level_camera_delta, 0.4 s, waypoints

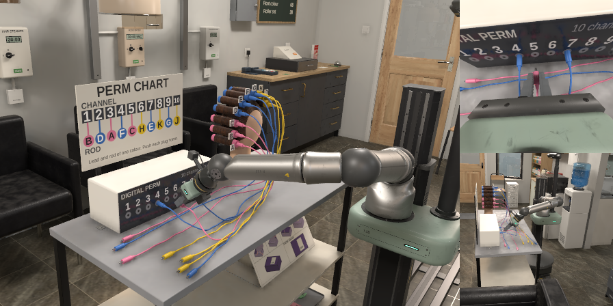R -130 565 1180, -55 70 45, 63 0 78, 12. Base. Camera 1429, 1 32 95, 100 -4 0

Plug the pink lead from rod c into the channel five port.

R497501503500500500488 B500500500
